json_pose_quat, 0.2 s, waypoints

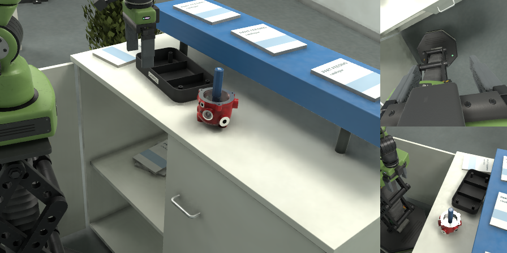R 326 -140 1183, 3 0 -100, 0 -100 0, 94. Camera -55 -1157 1663, 39 75 -53, 90 -43 6
{"arm": {"position": [0.326, -0.140, 1.183], "rotation": [0.001, -1.000, -0.002, -0.015], "gripper": 0.094}}

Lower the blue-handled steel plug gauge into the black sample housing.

{"arm": {"position": [0.391, -0.121, 1.134], "rotation": [0.006, -0.993, -0.017, -0.117]}}
